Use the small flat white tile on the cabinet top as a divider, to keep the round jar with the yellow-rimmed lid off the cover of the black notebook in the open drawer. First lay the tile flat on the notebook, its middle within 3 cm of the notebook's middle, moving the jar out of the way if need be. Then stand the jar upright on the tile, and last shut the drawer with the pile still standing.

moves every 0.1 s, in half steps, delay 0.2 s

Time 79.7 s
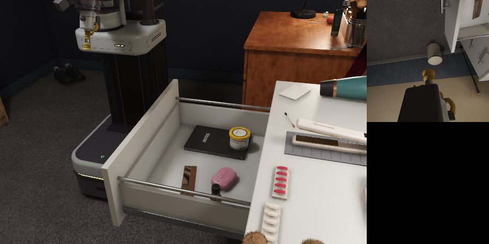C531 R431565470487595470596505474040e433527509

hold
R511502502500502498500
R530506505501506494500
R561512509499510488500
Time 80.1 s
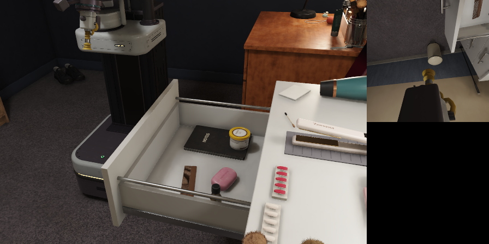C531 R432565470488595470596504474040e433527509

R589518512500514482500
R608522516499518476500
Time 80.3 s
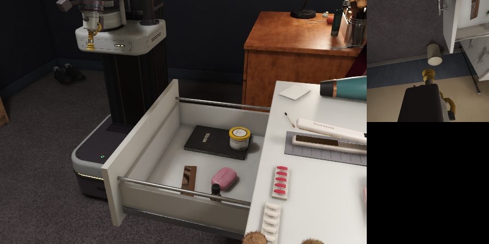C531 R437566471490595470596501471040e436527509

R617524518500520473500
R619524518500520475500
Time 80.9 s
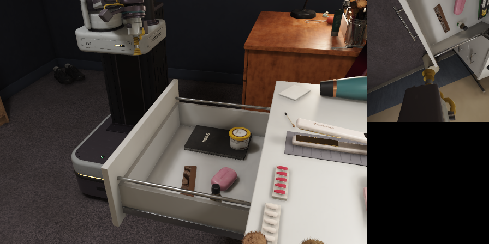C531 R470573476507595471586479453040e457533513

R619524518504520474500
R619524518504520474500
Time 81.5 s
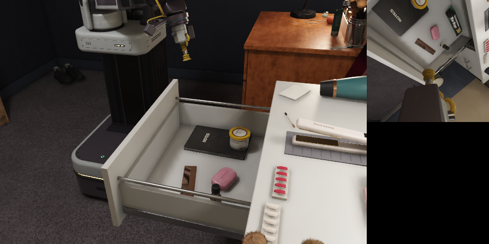C531 R504581481525593471567462436040e479540516

R617526516508520480500
R617524516509520484500
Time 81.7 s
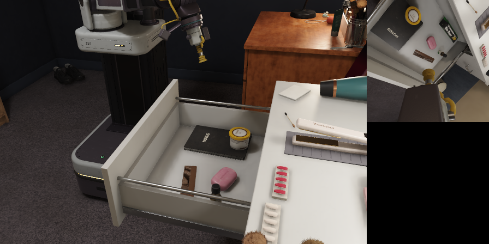C531 R513582483529591472561459432040e483541516

R617524518509520488500
R619524518508520490500
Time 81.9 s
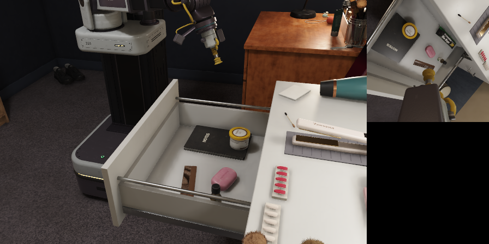C531 R527585485533590472552458426040e495545518

R619522518508520492500
R617524516509522494500
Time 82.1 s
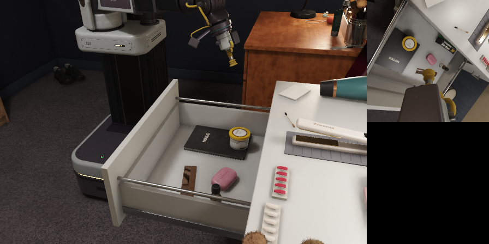C531 R538588486535590472545458421040e505547518

R619524518509522494500
R615524517507522494500
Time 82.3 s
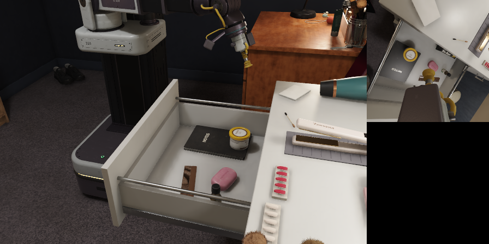C531 R550590488534590472538460417040e516549519

R613522517506520492500
R598520515507518494500
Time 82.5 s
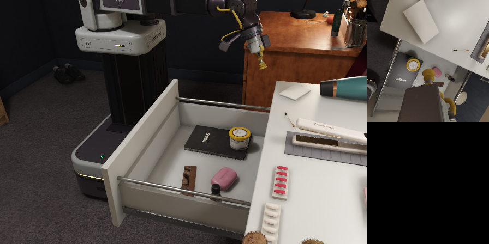C531 R561592490534590472531461413040e526551520

R574516512505512495500
R546510506503508497500
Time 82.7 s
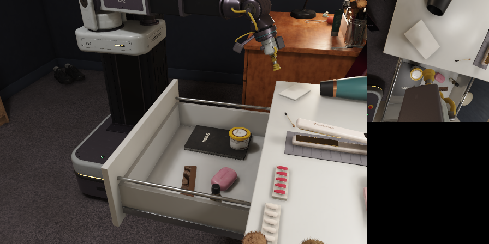C531 R571595491534590472525463411040e536553521

R521504503
hold
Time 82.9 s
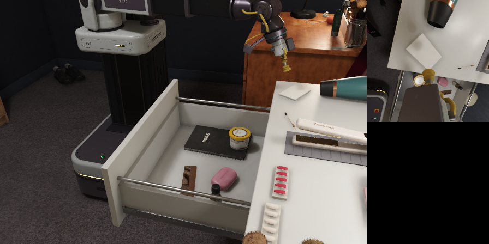C531 R577596492534590472522463410040e541554521

hold
hold
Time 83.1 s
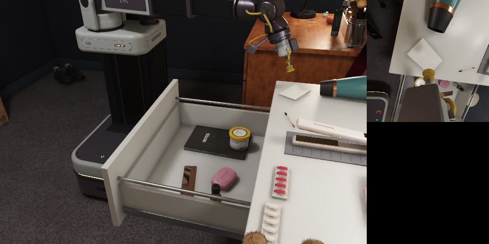C531 R577596492534590472521464409040e541554521

hold
R502506498505500505500
R503512495509500510500
R508524492515500519500
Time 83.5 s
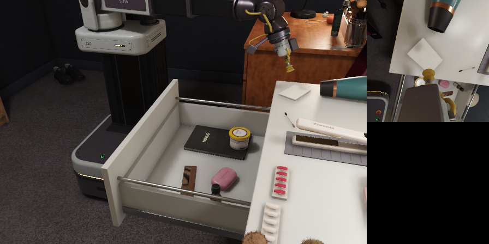C531 R577596492534590472521464409040e542554521

R510532490520500524500
R512540489525500529500
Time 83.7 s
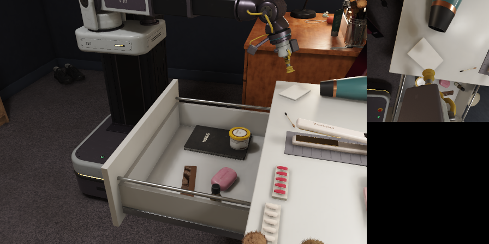C531 R578597492530592475523468408040e545554519

R511540487526500531500
R512538489523500530500
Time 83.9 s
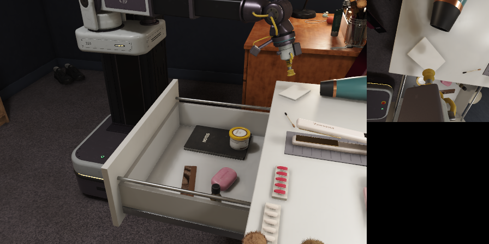C531 R579601491522596482525477406040e550556514

R512534489520500526460
R506528492517500519500
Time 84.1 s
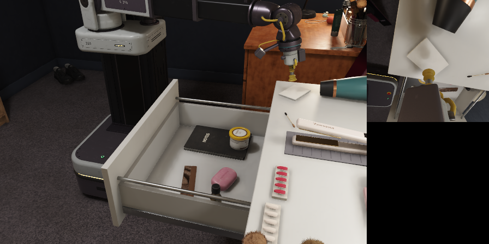C531 R580605490512599490527487405040e556558509

R503522495511500512500
R502522498
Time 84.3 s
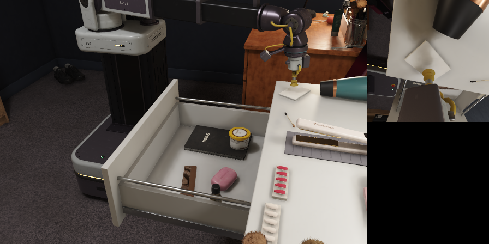C531 R581608489504600497528496404040e561560505

R500522500
R500516500
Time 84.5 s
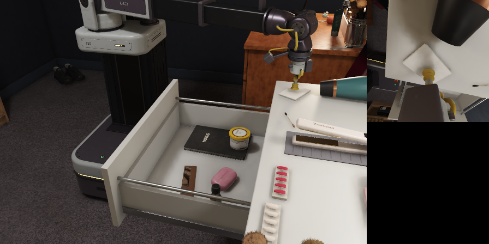C531 R581610488501600500528500404000e562562504

hold
hold
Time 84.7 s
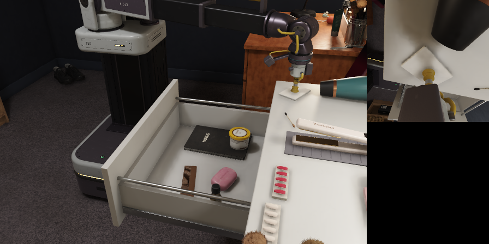C531 R582612488501600500528500404000e562564504

R500484500498500498500
R496464501495500495500
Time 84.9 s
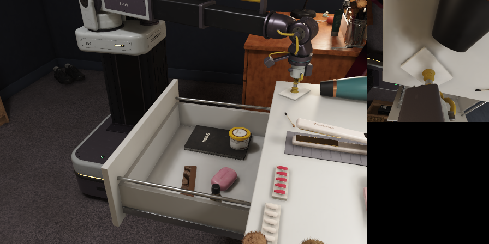C531 R581612488500600500528500404000e562564504

R478442503489498488500
R452436505486496485500
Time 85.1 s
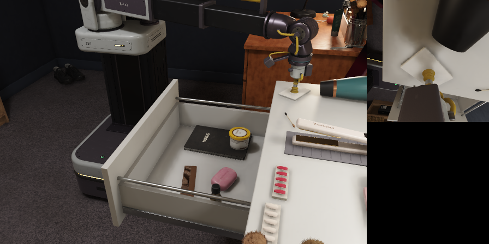C531 R582611488501600499528499404000e561561505

R420456508484494485500
R395480510483494488500
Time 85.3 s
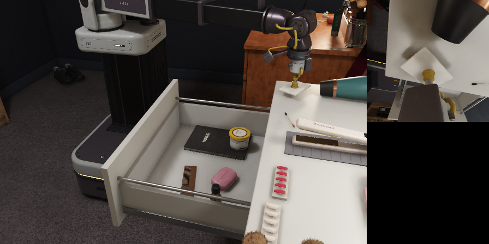C531 R579605488505600496528494404000e555556507

R384500512483494489500
R381504511484494491500
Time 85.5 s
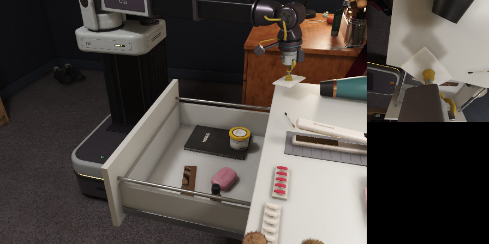C531 R571601489510599491530488405000e544554511

R383504510484492491500
R383506510484492491500
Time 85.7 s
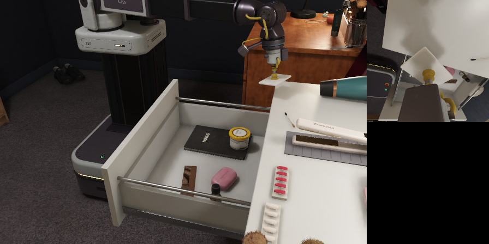C531 R560601490514598485531482407000e531555515

R385510510484492491500
R387520509484492491500
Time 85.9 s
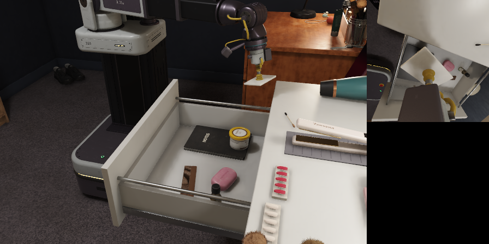C531 R548602491517597480533476409000e519556519

R397544509489494496500
R418566509498496500500
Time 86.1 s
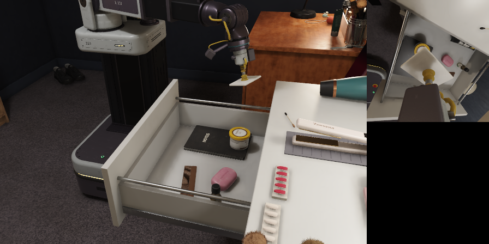C531 R537603492521595476534470411000e507559523

R448592506508498508500
R472606502513498511500
